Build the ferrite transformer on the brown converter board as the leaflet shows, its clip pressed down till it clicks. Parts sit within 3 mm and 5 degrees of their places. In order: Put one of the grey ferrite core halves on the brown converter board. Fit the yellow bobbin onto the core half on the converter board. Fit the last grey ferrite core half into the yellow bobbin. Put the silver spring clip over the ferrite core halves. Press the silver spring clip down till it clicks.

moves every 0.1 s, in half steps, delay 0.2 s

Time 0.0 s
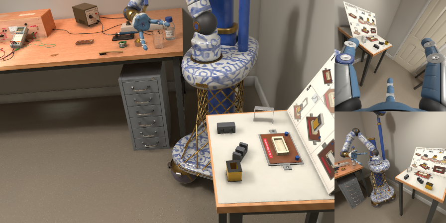C534 R472617583542508410410509458142t500418647i571541647m429541647e502554645

hold
B504503500
B513509500
B525516500
B531521500
B531520500
B523515500
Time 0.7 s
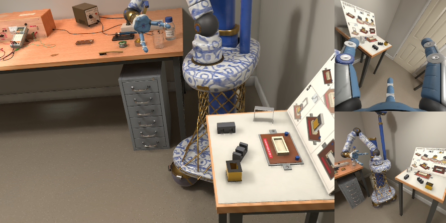C534 R473617575542508410410509458142t500418647i571541647m429541647e503554639

B511507500
hold
hold
hold
hold
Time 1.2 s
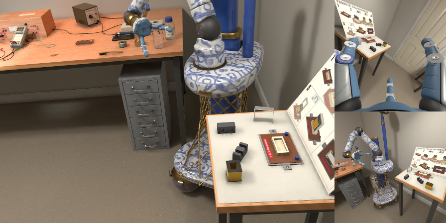C534 R475617566542508410410509458142t500418647i571541647m429541647e505554627

hold
R507500491505500507500t500502500i498499500m502499500
R515502478509500514500t500508500i493496500m507496500
R526506461514502522500t500512500i490494500m510494500
R534508447520502531500t500511500i491495500m509495500
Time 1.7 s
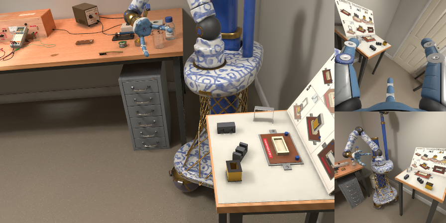C534 R475617564542511410409507458142t500419647i569540647m431540647e505553626

R548510427526500537500t500508500i491495500m509495500
R559514411530498542500t500506500i491495500m509495500
R565520402530496542500t500505500i491495500m509495500
R568522399529496540500t500505500i491495500m509495500
R570522398526496537500t500506500i491495500m509495500e659544315
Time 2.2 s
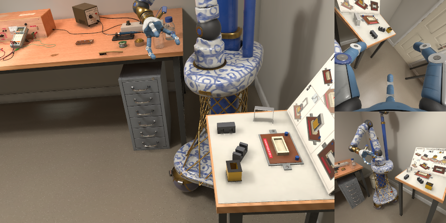C534 R487621546534543416411487457111t500435647i554531647m446532647e523541599

R573522395525494534500t500508500i491494500m509494500e669572354
R573524395524492532500t500508500i490494500m509494500e665588404
R573524395523492530500t500508500i490494500m510494500e657594446
R574526393520492527500t500508500i490494500m510494500e640596475
R574528393520492525500t500508500i489494500m511494500e617594494
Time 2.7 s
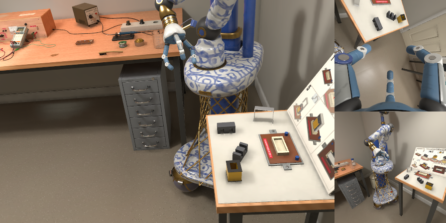C534 R505629519518572433420471447084t500445647i541523647m459523647e565553556

R574530393519492523500t500509500i489494500m511494500e596588500
R576532392518492521500t500512499i495497499m505497499e575582501
R576536392518494519500t500512499i496498499m505498499e556576497
R575540395518494519500t500512500e541572490
R574544397517492517500t500510498i485491495m515491495e525554487
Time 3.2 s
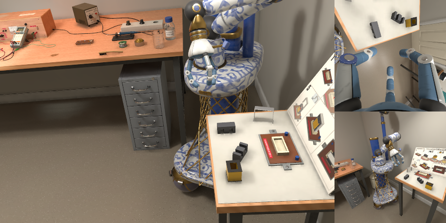C534 R523638491504586450432466435054t500460647i528516647m472516647e595578552

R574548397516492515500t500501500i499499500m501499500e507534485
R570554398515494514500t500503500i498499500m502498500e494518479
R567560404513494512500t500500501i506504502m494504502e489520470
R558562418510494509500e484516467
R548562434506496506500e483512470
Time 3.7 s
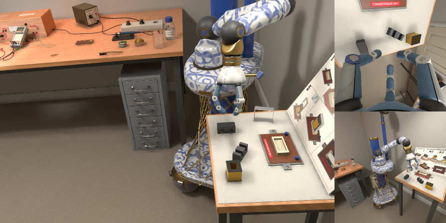C534 R540652464492594466441468426038t500470646i523513645m478513645e600592547

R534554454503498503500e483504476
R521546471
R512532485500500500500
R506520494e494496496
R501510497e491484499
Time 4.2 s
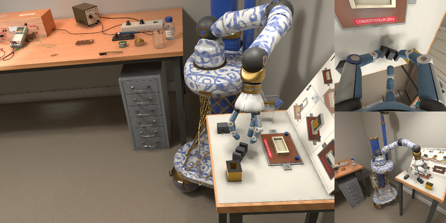C534 R549667451488595471445469423043t500470646i525515646m475515646e597597540

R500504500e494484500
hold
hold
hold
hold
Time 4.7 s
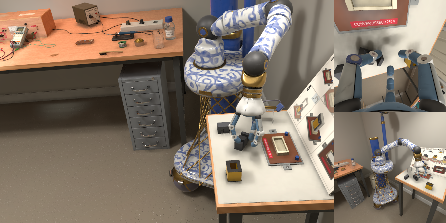C534 R550670450488595471445469423043t500470646i525515646m475515646e595595539

hold
R498490507
R499482520
R499482539500498500500
R501486555
R499496556
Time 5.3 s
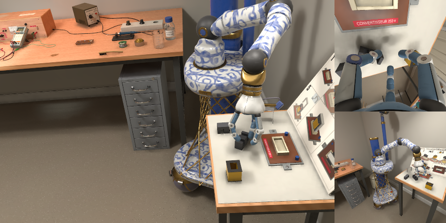C534 R549668452488595471445469423043t500470646i525515646m475515646e596593541

R497504546
R497510529
R499510515
R500508506
hold
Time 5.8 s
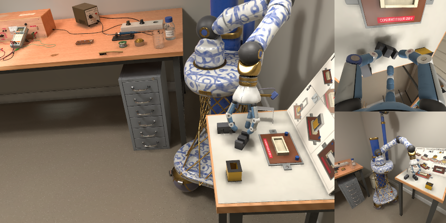C534 R549667464488595470446469422043t500470646i526515646m475515646e600588549

R500502500500500500500
R500500500
hold
hold
R501506502
R502514506500502500500
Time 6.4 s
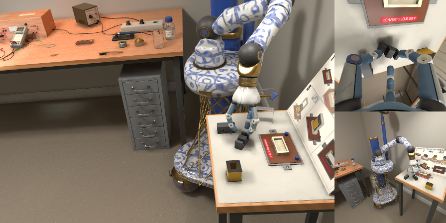C534 R549669465488595471446469422043t500470646i526515646m475515646e600588550

R502524506
R501530504t500502500i499499500m501499500
R500528500t500505500i497498500m503498500
R500524500
R500516500t500505500i497498500m503498500
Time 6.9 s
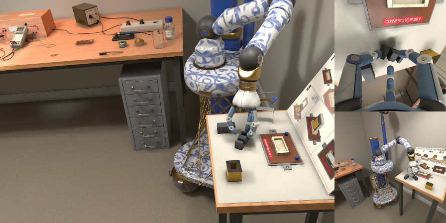C534 R550673466488595471445469423043t500470646i525515646m475515646e601590549

R500508500t500499500i497498500m503498500
Rt500499500i497498500m503498500
Ri496498500m503498500
Ri496498500m503498500
Rt500503499i497498499m503498499
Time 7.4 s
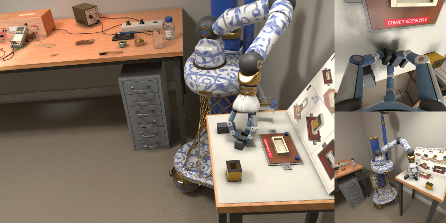C534 R550677466488595471445469422034t500474647i521512646m479512646e601592549

Rt500511496i488493494m512493494
Rt500517492i479489488m521489488
Rt500518492i477488486m523488486
R498500501
hold
Rt500515493
R500496500
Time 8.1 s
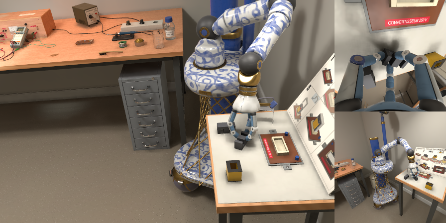C534 R550677466488595471445469422027t500478645i519510645m481510645e601592548

R504484501500498500500
R510472499500494500500
R525462493500486500500
R544456486498474501500
R563464481498462501500i478490488m523489487e502486516
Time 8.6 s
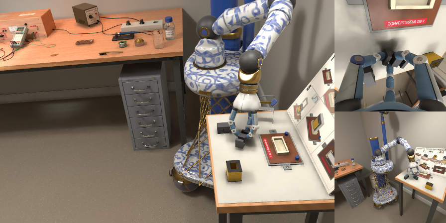C534 R551675466488595471447469421026t500478645i518509645m481510645e601590549

R577474477500456500500e499490509
R574486476500456500500
R565496479499460498500
R551502484499470498500
R538508488500478500500
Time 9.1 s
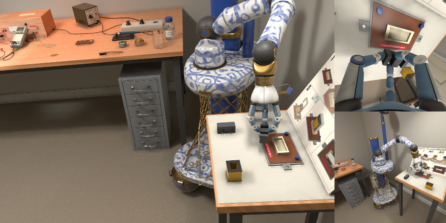C534 R568667460498595469475469408026t500479645i518509645m481510645e600586552

R525510493498484501500i477491488
R513510495497490499500
R506506498
hold
hold
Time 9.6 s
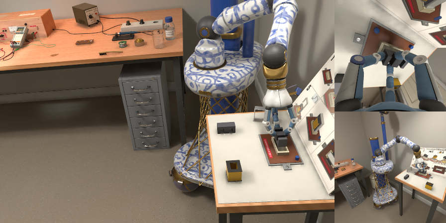C534 R577669457505595469494469405026t500479645i518510645m481510645e600587551

hold
hold
R501500502503500501500
R503502501506500504500
R503506501506500504500
R502508499
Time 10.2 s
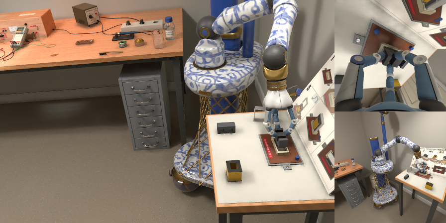C534 R578670457504595470494470405026t500479645i518510645m481510645e600587551

R500510500i477492488m524490487
R500510500
R501510502
R501510502
R501510502
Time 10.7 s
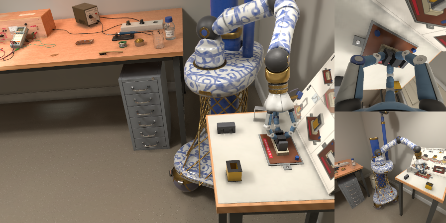C534 R578673457503596472495472404026t500479645i518510645m481510645e600589549

R501508502
Rt500511496i476489487m524487486
hold
hold
R500500500t500509496i482493491m520491490
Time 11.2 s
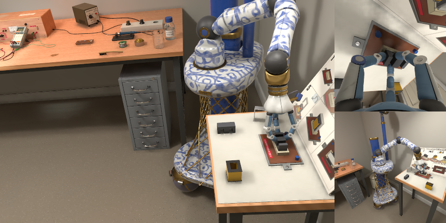C534 R578674457503596471495472404026t500481644i518511645m481512646e601590549

Rt500503498i493498497m507497497
Rt500500499i500501500m500501500
Rt500499500i501501500m499501500
Rt500499500i501501500m499501500
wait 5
R497484499t500494500i505503500m496503499
R489466493t500487501i511506501m489507500
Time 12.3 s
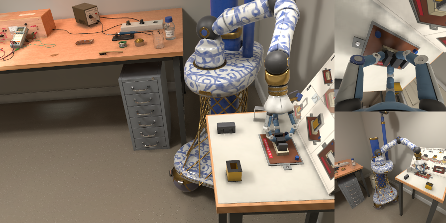C534 R578674457503596472495472404031t500478645i520512646m478513646e601590549

R472452480499500503500t500485501i512507500m488507500
R452448466498500505500t500489501i509505500
R423450447496498508500i505503500
R404460435495498508500
R393476426495498510500
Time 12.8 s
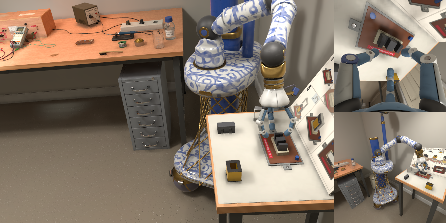C534 R570664452501596470495470405059t500463646i532519646m467520646e597587547

R393488426495500510500t500499500
R401500431495500510500i501500500
R415510441495498510500
R437518455496498508500
R454520468496500506500
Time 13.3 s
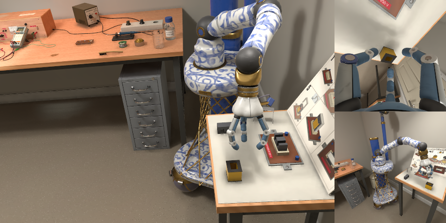C534 R542660433492594468499467405062t500461646i534519646m466520646e582591529

R472520480
R486518490
R494512496
R497506499
hold
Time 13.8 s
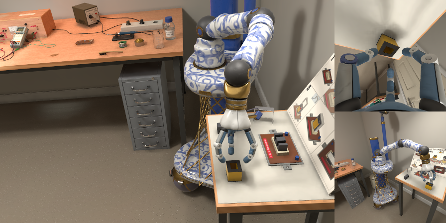C534 R533665427489593466501466406062t500461646i534519646m466520646e575597522

hold
hold
R501508502501498502500
R501516502
R502528499500498500500
R500536500t500502500i498499500m501499500
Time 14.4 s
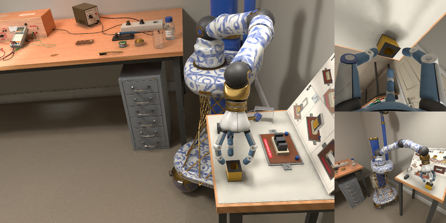C534 R533667427489593466502466406062t500461646i534519646m466520646e575597522

R498536501t500504500i496498500m503498500
R501530502
R501520502t500504500i496498500m503498500
R500510500t500504500i496498500m503498500
Rt500504500i496498500m503498500
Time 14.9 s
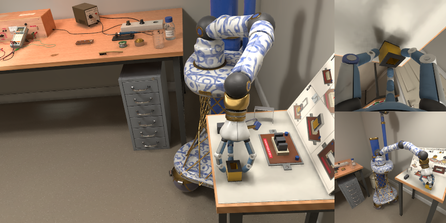C534 R533675427489593466502466406056t500464646i531518646m468519646e575601521

Rt500504500i501500500m503498500
Rt500504500i502501500m503498500
Rt500504500m499501500
R500500500t500501499i496498499m502499499
Rt500505498i489494497m509495497
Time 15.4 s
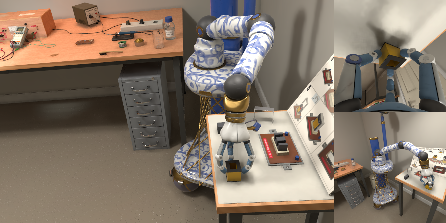C534 R533676427489593466502466406049t500470646i530517646m472516646e575602521

Rt500510496i482490494m516491495
Rt500511496i483490493m516491494
Ri483492494
hold
R500498500t500510497m516493495
R503486501500498500500i484492494
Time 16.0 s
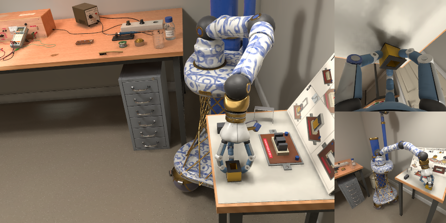C534 R533676427489593466502466406043t500473645i527514646m473514645e575602520

R506472504500494500500
R514458510500484500500
R523450517500474500500e509462520
R534452524500462500500e511456526
R544460527499454498500e509456526
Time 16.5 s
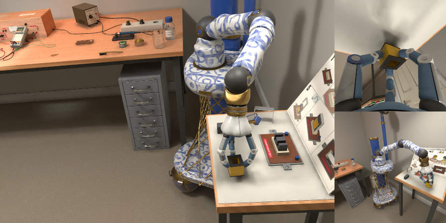C534 R536670428492593465510466407043t500473645i527514646m473514646e576598522

R546470528499450498500e505456526
R547476530500448500500
R547480530500448500500
R549484529500448500500
R549488529500448500500
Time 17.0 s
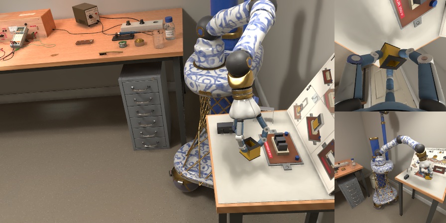C534 R548661436508593465549466420043t500473646i527514646m473514646e578586529

R547490530500448500500
R546492528500448500500m516494494
R546494528502448499500
R549498529502448499500
R546500528500448500500
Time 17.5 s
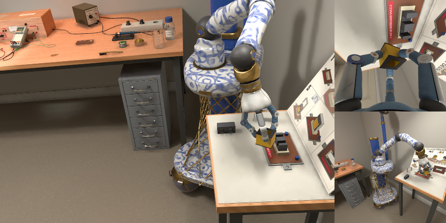C534 R561659444523593473581466452043t500473645i527514646m473514646e577579533

R543504525500454500500
R537506521501460497500
R529508517501468497500
R520508514500476500500
R514508510500484500500
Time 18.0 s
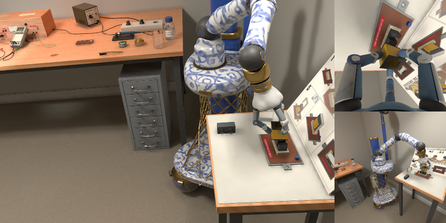C534 R573660450533593486593466490043t500473645i527514646m473514646e576578534

R508508505500490500500
R503506503i483494494m516494494
R501504502
hold
R500500500
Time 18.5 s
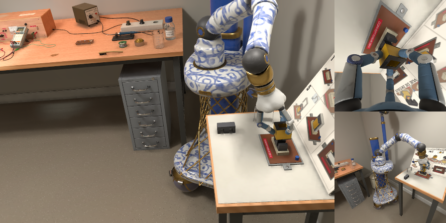C534 R576662452534593490594466500043t500473645i527514646m473515646e577579533

hold
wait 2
R499502503499500503500
R497506503
R499508503
R498510501
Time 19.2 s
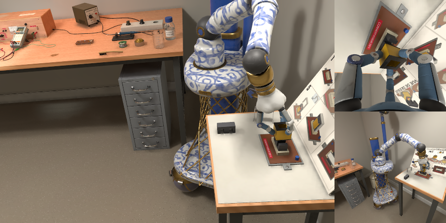C534 R576663453533594489594467500043t500473645i527515646m473515646e577579534

R500510500
R500510500
R498510501
R498510501
R500510500
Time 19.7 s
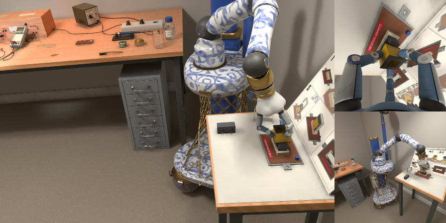C534 R576666453533594489594467500043t500473645i527515646m473515646e578580533

R500510500
R498510501
R498510501
R498510501
R500510500m517494493
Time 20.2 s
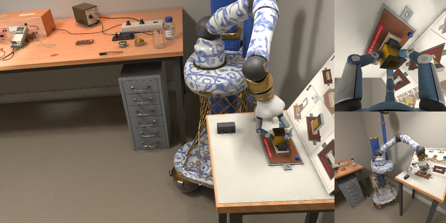C534 R576669453533594489594467500043t500473645i527515646m473515646e578581532

R500506500498500501500
hold
hold
hold
Rt500505498i491496497m509497497
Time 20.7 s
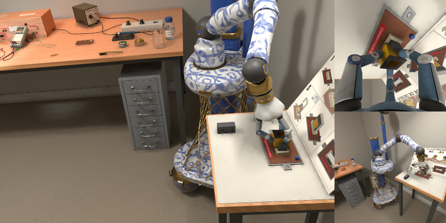C534 R576671453533594489594467500043t500473645i527515646m473515646e578582532

Rt500499500i499500500m501500500
Ri501500500m499500500
Rt500498500i501501500m499501500
Rt500498500i502501500m499501500
Rt500497500i502501500m499501500
Ri503502500m498502500
Ri503502500
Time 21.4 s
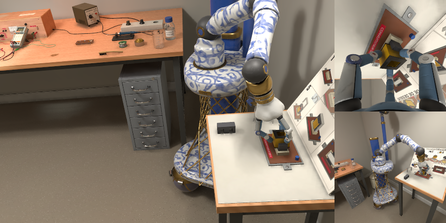C534 R576671453533594489594467500049t500470646i529517646m470516646e578582532

Rt500499500i503501500m500501500
Rm501499500
Rt500497500i499499500m501500500
Ri499500500
Rt500497501
Rt500498501m499501501
Ri500500501
Rm499500500
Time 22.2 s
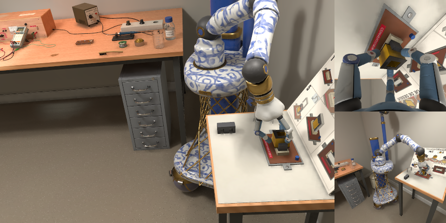C534 R576671453533594489594467500055t500465646i531518646m470518646e578582532

hold
R499492503t500494500i505503500m495503500
R497478503500502500500t500489500i511506500m490506500
R481472511500508500500t500484500i514508500m487508500
R460472525499518503500i510506500
R438476539495526504500
R419484552496534506500t500498500
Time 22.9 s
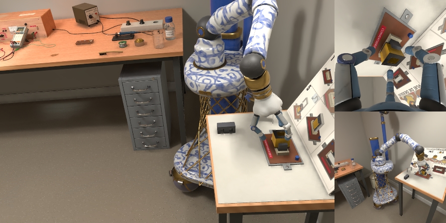C534 R573667454532594487594467496080t500452647i542524647m459524647e578580534

R410492558496538508500
R408496558496538508500
R411502555499536509500
R420506550501534508500
R434510541500528506500
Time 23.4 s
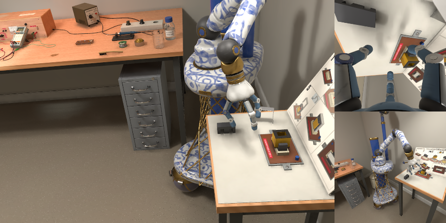C534 R551663469521594474590471468088t500448647i545526647m455526647e578568545

R449512531500522506500
R465514521501516504500
R479514512501508504500
R488512507501504502500
hold
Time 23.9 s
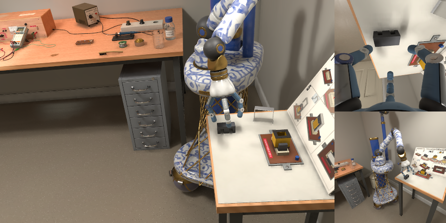C534 R537667477511595471583475450088t500448647i545526647m455526647e577565548

R500502500
R500502500
hold
hold
hold
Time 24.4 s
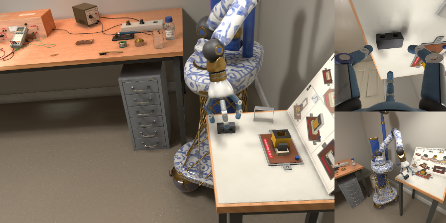C534 R536668478510595471582475449088t500448647i545526647m455526647e577565547

R502506499500498500500
R504514499
R502522499500498500500
R503528501500498500500t500503500i498499500m502499500
R500530500t500508500i493496500m507496500
R500526500t500512500i490494500m510494500e496508489
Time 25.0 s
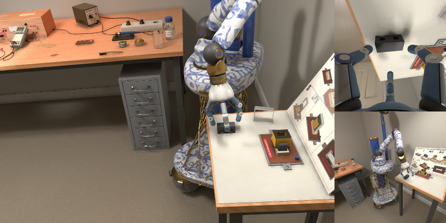C534 R536672478511595471583475450088t500448647i545526647m455526647e577567545

R500516500t500512500i490494500m510494500e495502493
R500508500i499499500
Rt500503499i494495499m503498499
Rt500507498i488490497m508496498
Rt500510497i483487495m511494496
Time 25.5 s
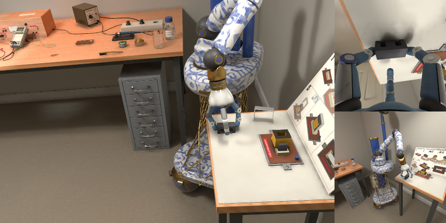C534 R536676478511595471583475450069t500458647i540525647m466520647e576569542

Rt500511498i484488496
Rt500514498i483485496m508495498
Rt500514497i485483496
Ri487482496
hold
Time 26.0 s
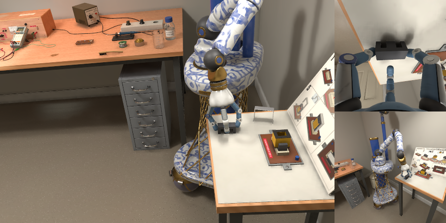C534 R536677478511595471583476450057t500459646i535526646m478513643e576569542

hold
R500486500i488480496
R504470499500504500500
R511452494500514500500
R521442488500524500500
R534440482500536500500
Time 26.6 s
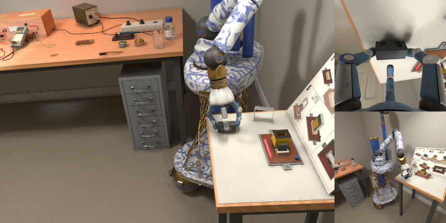C534 R537674478510595471583475449056t500459646i536525647m480512643e577568544

R542446476500546500500
R546460473500552500500
R545470471498554501500
R545476471498554501500
R545480471500554500500e554562504
